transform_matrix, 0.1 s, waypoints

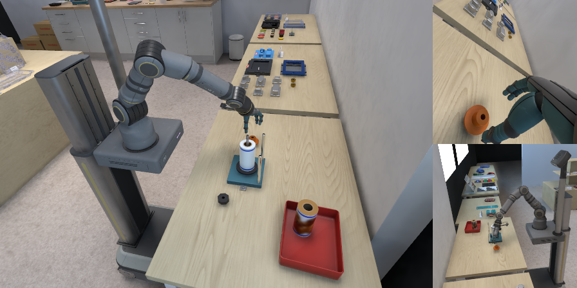R 500 169 98, 5 -1 -100, 51 86 1, 68, tips 13 -1 105, 18 79 105, 3 80 106. Base. Camera 591 -702 708, -22 75 -63, 97 23 -6
matrix: -0.859 0.510 0.046 0.500 0.510 0.860 -0.011 0.169 -0.045 0.014 -0.999 0.098; gripper: 0.068; thumb: 0.013 -0.001 0.105; index: 0.018 0.079 0.105; middle: 0.003 0.080 0.106
base: 0.000 0.000 0.000

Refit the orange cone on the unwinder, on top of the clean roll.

matrix: -0.835 0.549 -0.003 0.500 0.549 0.835 0.000 0.171 0.002 -0.002 -1.000 0.070; thumb: 0.013 -0.002 0.105; middle: 0.003 0.080 0.105
